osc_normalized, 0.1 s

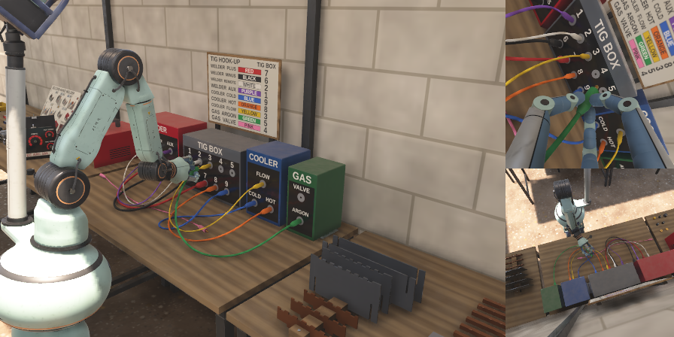R 492 79 198, 89 34 -31, 45 -77 45, 12, tips 0 -17 145, 8 3 143, -14 8 145. Base. Camera -507 -1253 782, 66 67 -33, 71 -70 1

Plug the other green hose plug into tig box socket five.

[0.090, -0.025, -0.039, -0.012, 0.038, -0.102, 1.00, 0.000, 0.000, 0.000, 0.000, 0.000, 0.000, 0.000, 0.000, 0.000, 0.000, 0.000, 0.000]
